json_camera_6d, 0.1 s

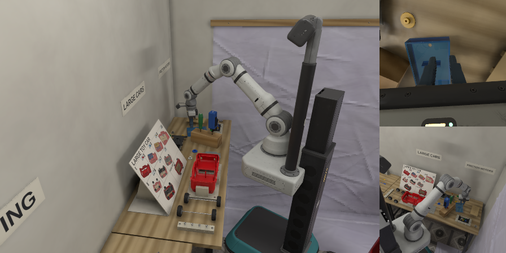R 11 -10 1824, 3 89 45, -13 -44 89, 22. Camera 867, -2 -89 -45
{"arm": {"position": [0.011, -0.010, 1.824], "rotation": [-0.991, 0.082, -0.103, -0.129, -0.441, 0.888], "gripper": 0.022}}

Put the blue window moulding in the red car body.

{"arm": {"position": [0.013, -0.009, 1.822], "rotation": [-0.954, 0.156, -0.256, -0.299, -0.420, 0.857], "gripper": 0.022}}
